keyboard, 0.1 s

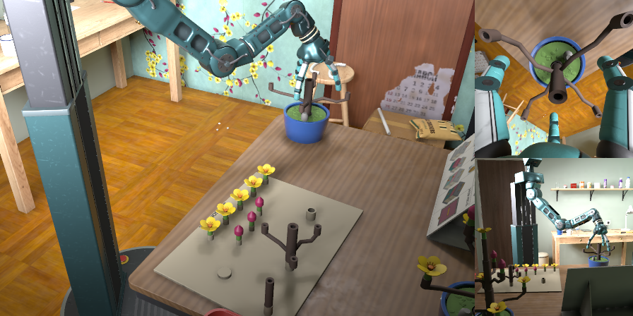R 233 648 1395, 2 100 1, -99 2 12, 148, tips 0 -85 152, 73 42 152, -72 42 153. Base. Camera 824, 0 55 83, 100 0 0

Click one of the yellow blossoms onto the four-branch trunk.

> a2 r7 s1 k1 x18 thumb 0 3 0 index -5 -3 0 middle 5 -3 0
